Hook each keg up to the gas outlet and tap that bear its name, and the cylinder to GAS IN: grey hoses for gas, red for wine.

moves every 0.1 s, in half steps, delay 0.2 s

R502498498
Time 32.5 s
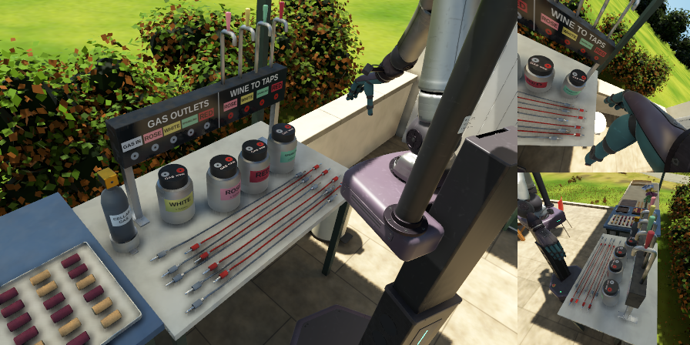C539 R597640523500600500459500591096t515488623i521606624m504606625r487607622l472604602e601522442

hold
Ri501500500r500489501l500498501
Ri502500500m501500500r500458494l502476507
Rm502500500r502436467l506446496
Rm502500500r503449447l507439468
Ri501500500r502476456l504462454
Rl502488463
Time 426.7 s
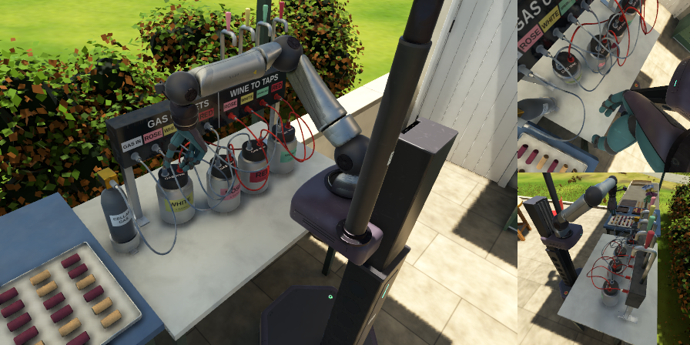C539 R453650439455583468558555560045t515517624i524577626m506577625r490540566l478539559e527589496

hold
hold
hold
hold
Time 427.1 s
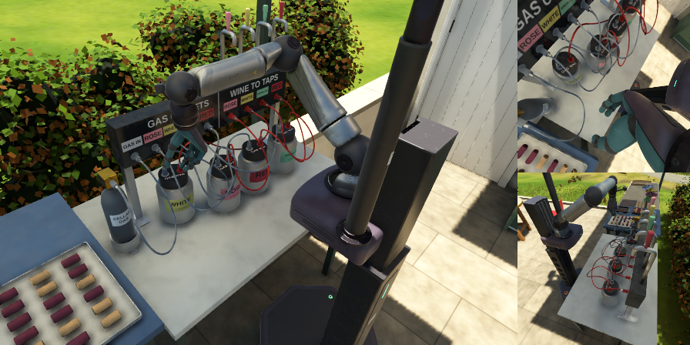C539 R453650439455583468558555560045t515517624i524577626m506577625r490540566l478539559e527590496

done
